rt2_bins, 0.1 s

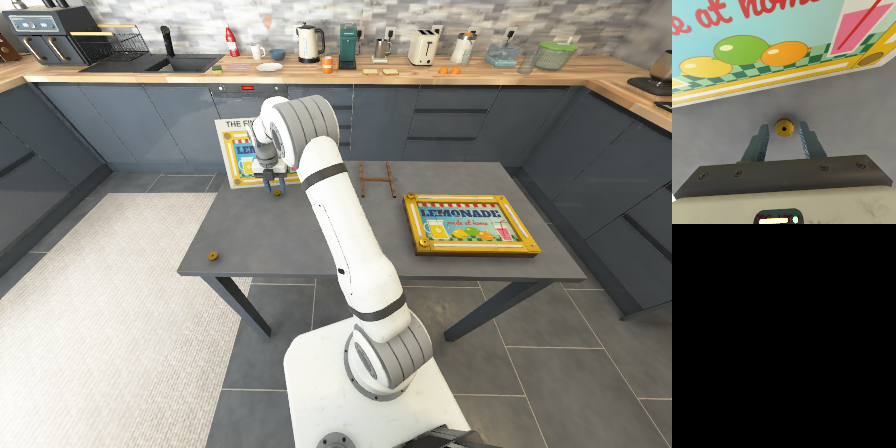R 680 145 28, 0 0 -100, -29 -96 0, 43. Base. Head -18 50. Camera -3 127 595, 61 -20 -77, -31 -95 0

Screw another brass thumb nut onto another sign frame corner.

0 128 128 125 128 128 128 156 128 128 128 128 128
